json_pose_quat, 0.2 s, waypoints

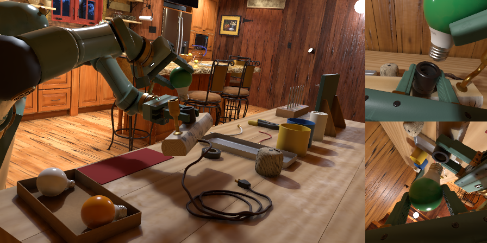R 600 -252 256, 87 27 -40, -49 51 -71, 59. L 638 -263 157, 59 -81 -1, -80 -58 -16, 38. Camera 267 -1060 345, 39 89 -23, 92 -38 11
{"right": {"position": [0.600, -0.252, 0.256], "rotation": [0.524, -0.471, 0.692, -0.159], "gripper": 0.059}, "left": {"position": [0.638, -0.263, 0.157], "rotation": [0.267, 0.605, -0.373, 0.651], "gripper": 0.038}}

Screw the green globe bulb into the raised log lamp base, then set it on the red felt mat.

{"right": {"position": [0.606, -0.250, 0.254], "rotation": [0.527, -0.472, 0.689, -0.158], "gripper": 0.056}, "left": {"position": [0.637, -0.263, 0.158], "rotation": [0.269, 0.603, -0.375, 0.650], "gripper": 0.000}}
